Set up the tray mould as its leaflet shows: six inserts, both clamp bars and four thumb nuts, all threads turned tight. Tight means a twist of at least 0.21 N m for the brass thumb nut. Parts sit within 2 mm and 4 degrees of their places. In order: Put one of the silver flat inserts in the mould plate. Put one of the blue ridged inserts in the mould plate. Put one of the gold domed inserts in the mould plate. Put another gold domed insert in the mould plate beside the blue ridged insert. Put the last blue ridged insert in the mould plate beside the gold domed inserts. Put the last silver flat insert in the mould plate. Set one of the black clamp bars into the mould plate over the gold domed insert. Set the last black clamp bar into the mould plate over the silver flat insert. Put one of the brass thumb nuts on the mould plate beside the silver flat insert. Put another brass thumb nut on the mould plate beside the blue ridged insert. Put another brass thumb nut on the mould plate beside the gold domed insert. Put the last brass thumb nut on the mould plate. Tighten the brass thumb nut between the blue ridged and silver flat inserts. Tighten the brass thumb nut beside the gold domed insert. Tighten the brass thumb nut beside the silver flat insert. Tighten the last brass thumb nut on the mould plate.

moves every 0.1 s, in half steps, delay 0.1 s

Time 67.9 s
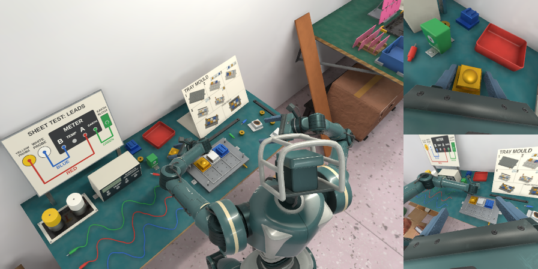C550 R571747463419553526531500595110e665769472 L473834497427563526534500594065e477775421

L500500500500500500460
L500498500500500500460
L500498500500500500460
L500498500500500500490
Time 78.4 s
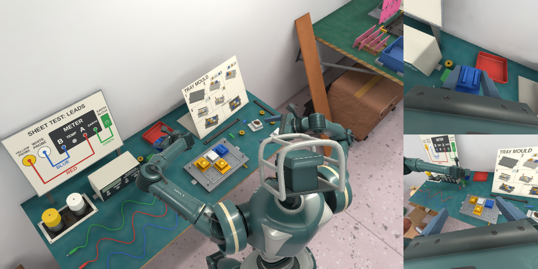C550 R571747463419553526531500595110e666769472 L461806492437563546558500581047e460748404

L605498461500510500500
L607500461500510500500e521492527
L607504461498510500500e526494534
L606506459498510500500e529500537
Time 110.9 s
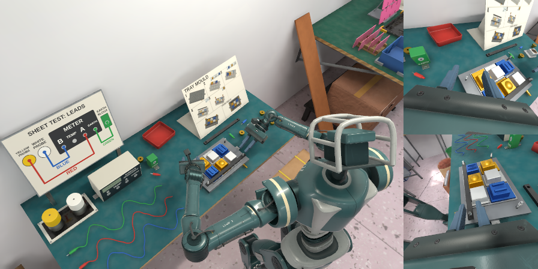C550 R564817494439555443432499573024e663798491 L496805468492557582600500510054e503762349

hold
hold
hold
B504499500
B514496500
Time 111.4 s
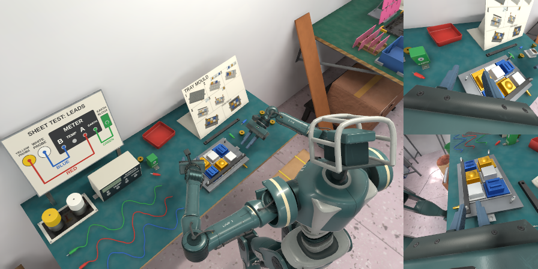C550 R565817498440557444432500573024e664796492 L496805468492557582600500510054e503762349

B528493500
B541490500
B551487500
B557485500
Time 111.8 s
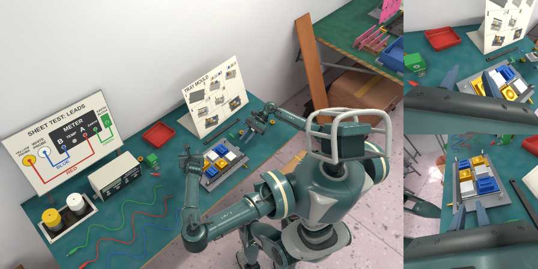C550 R564817508440557444432500573024e662796503 L495805478492557582600500510054e502762359

B560484500
R500500502 B560485499
B556486499
B547488500
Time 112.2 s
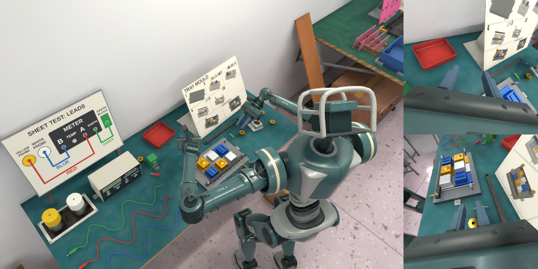C550 R562817534440557444432500573024e660796529 L492805505492557582600500509054e499762385

B537490500
B524494500
B511497500
hold
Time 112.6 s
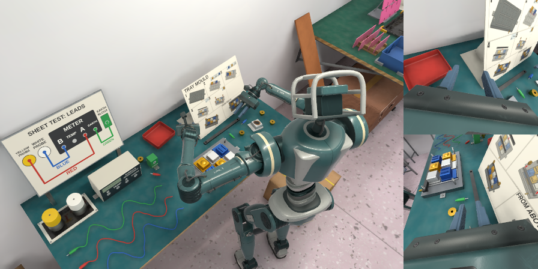C550 R560817552440557444432500573024e658796546 L490806522492557582600500509054e497762402

hold
hold
hold
hold
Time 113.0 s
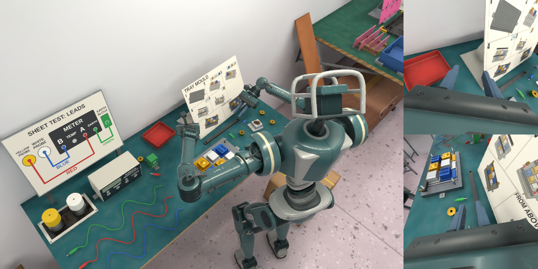C550 R560817551440557444432500573024e658796546 L490805522492557582600500509054e497762403

hold
R507512519504500497512
R517526540507500493500
R521530547507498493500
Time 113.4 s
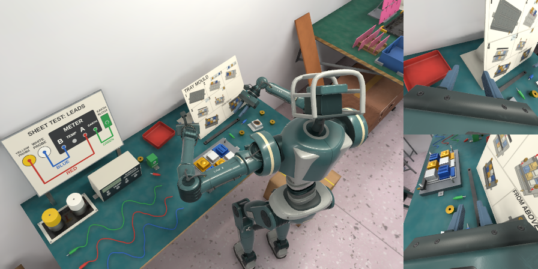C550 R561819554440559445432500573033e658796547 L490805522492557582600500509054e497762403

R516526542507498493500
R509516525
hold
hold
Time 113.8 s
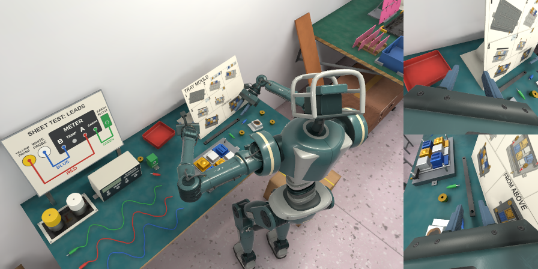C550 R564823561444563447431500573036e656793548 L490805522492557582600500509054e497762403

hold
hold
R487510486
R474520470500502500500
R462528456
